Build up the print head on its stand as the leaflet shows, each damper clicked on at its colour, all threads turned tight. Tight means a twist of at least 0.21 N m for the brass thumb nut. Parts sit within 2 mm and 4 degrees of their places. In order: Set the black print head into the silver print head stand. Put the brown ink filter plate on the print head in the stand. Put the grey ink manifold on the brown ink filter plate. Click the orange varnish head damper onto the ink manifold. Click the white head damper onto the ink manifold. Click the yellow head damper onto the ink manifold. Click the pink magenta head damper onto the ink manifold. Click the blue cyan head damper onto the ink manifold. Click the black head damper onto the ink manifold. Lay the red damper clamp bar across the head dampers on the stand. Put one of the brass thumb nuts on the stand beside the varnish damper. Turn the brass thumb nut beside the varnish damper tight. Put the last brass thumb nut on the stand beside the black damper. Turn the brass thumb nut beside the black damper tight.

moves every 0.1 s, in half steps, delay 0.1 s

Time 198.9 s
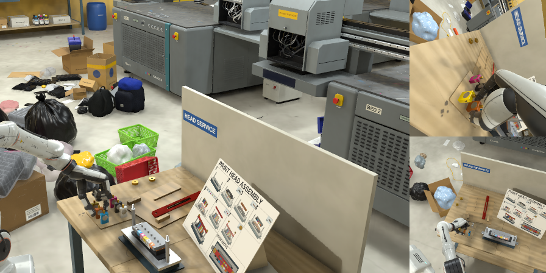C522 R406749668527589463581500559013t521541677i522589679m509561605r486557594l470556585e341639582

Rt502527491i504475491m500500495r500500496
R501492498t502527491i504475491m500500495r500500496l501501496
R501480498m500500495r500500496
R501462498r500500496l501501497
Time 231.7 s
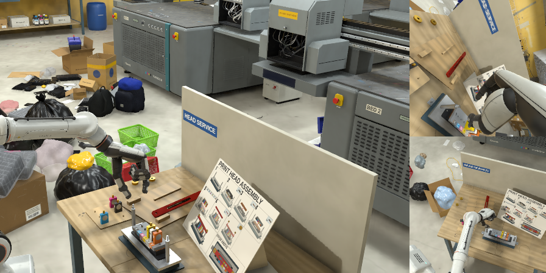C522 R446710640527589463581500559026t521534676i522599678m509562603r486558592l469556582e332639567

R447522583r500499501
R449526584l501499501
R449528584
R448532581
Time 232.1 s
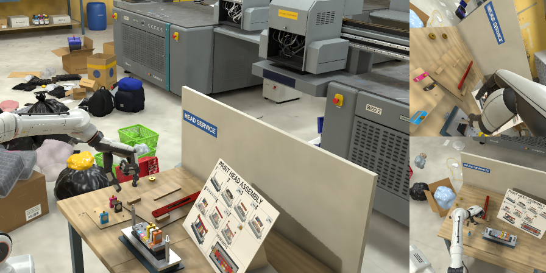C522 R434715659527589463581500559026t521534676i522599678m509562605r486557593l470556584e338638572

R449536579
R450538577502500501500
R451544576
R455548571
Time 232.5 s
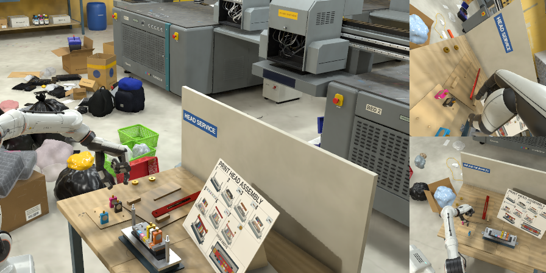C522 R423723677527589463581500558026t521534676i522599678m509562605r486557594l470555585e343639583

R463552557
R473550542
R487544520
R495534504
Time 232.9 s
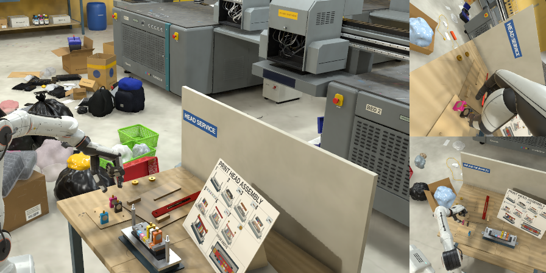C522 R415734689527589463581500558026t521534676i522599678m509562605r486557594l470555585e346641595

R500518496
hold
hold
hold
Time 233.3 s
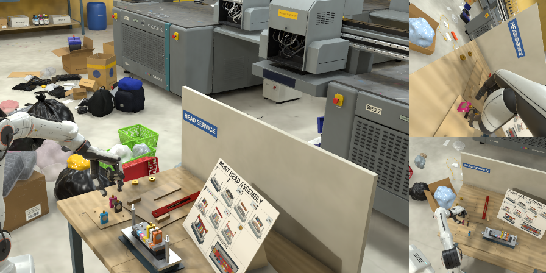C522 R415738689527589463581500559026t521534676i522599678m509562605r486557594l470555585e346642597

R501500498
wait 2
R499498497
R499500497
R500510496
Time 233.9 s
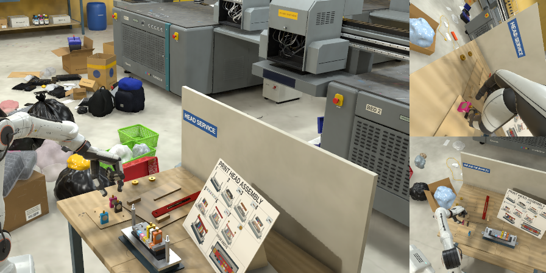C522 R415738689527589464581500559026t521534676i522599678m509562605r486557594l470555585e346642597

R502524496
R502532496
R502536496
R502532496
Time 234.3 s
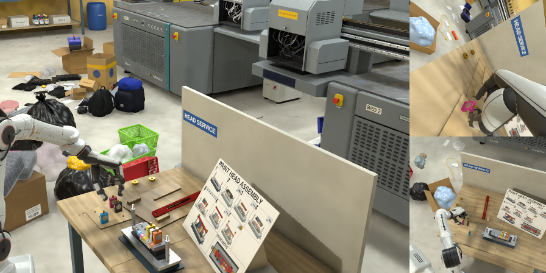C522 R415744689527589463581500559026t521534676i522599678m509562605r486557594l470555585e347642599

R501528498500500500500
R499514497
hold
hold
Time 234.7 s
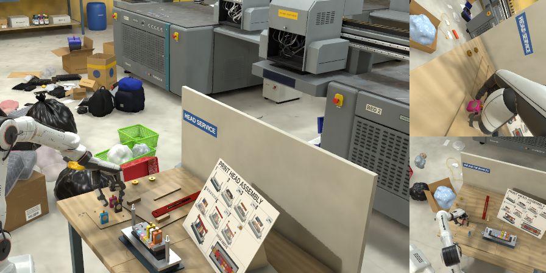C522 R416749689526589463581500558026t521534676i522599678m509562605r486557594l470555585e347643601

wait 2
Rt500504500i499495500
hold
Rt500504500i499494500
Rt500504500i500494499
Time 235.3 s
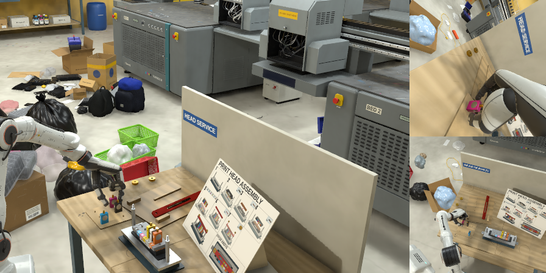C522 R416749689526589463581500558021t521537676i521596678m509562605r486557594l470555585e347643601

Ri500494499
Rt500503500i501494500
Rt500503500
Rt500504500i500501500
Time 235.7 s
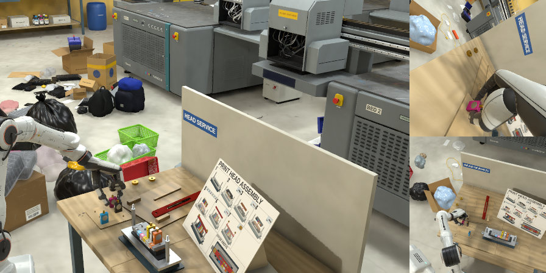C522 R416749689526589463581500558015t521540676i522590678m509562605r486557594l470555585e347643601

Rt500504499i500495498
Rt501514496i502485495m500500497r500500497l500501497
Rt502523493i504475492m500499495r500500496l501501496
Rt503526492i505473491r500500496
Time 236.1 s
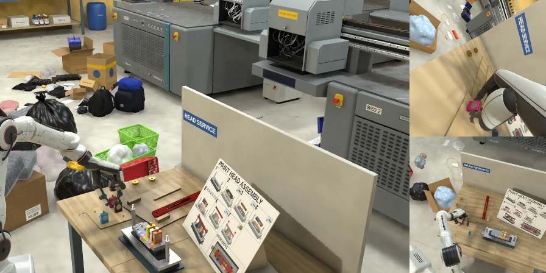C522 R416749689526589463581500558012t521542676i522589678m509562605r486557593l470555584e347643601

R498492499m500500495r500500496l501501496
R498480499m500500496r500500496
R501460498m500500496r500501496l501501497
R503440495i503475491m500500496r500501496l500501497
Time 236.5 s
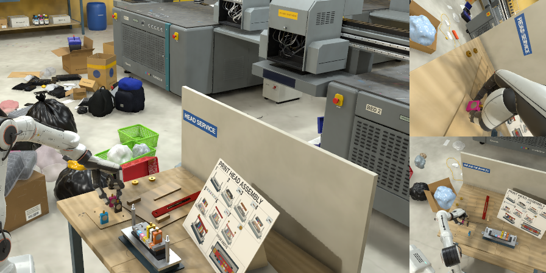C522 R415747689527589463581500559011t521542676i523587678m509562598r486557587l470557579e347643600

R509426482
R519414465m500500496r499501496l500501497
R529410450m500500496r499501496l500501497
R538420437
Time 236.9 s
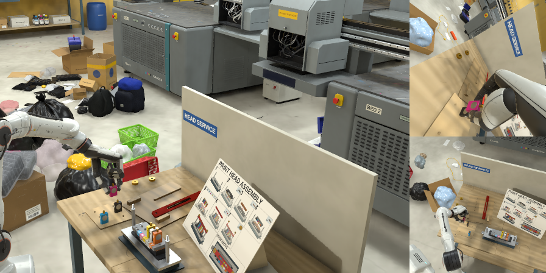C522 R418732685527589464581500559011t521542676i523587678m509562594r486558583l470558575e345640592

R544432426498500499500m500501497r500502498l500501498
R548442419
R550450414
R551460412m500501499r499502499
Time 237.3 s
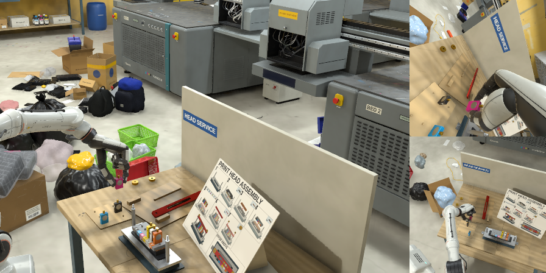C522 R427716670527589464581500559011t521542676i523587678m510563590r486560580l469560573e341638578

R554466411
R556472407
R554480407
R554486407
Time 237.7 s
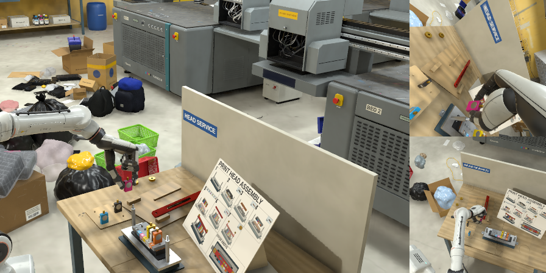C522 R439709650527589463581500559012t521542676i523587678m510564589r485561579l469560572e335638569

R556494407499500497500
R557504406
R552522410
R546544422
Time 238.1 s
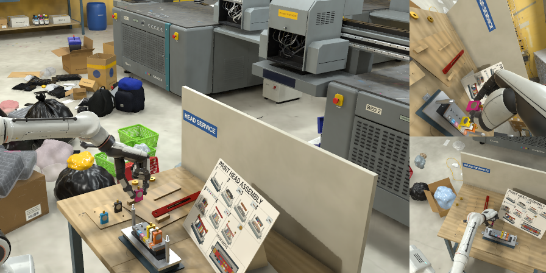C522 R452708629527589463581500559012t521542676i523587678m510564589r485561579l469560572e330639566

R532560444t504526492
R516568470
R505564491
R498554499
